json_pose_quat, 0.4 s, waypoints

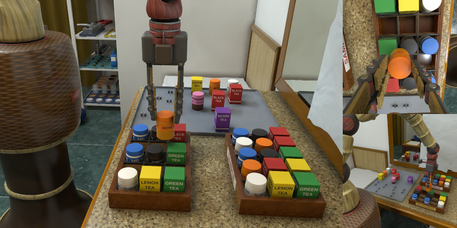R 559 -277 161, 1 1 -100, -100 -10 -1, 39. Base. Camera 658 -889 459, -12 89 -44, 99 15 2
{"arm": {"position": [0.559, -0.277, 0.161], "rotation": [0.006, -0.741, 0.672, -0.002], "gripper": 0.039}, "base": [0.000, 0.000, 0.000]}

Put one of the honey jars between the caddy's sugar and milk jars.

{"arm": {"position": [0.494, -0.350, 0.151], "rotation": [-0.001, -0.741, 0.672, -0.001], "gripper": 0.036}}
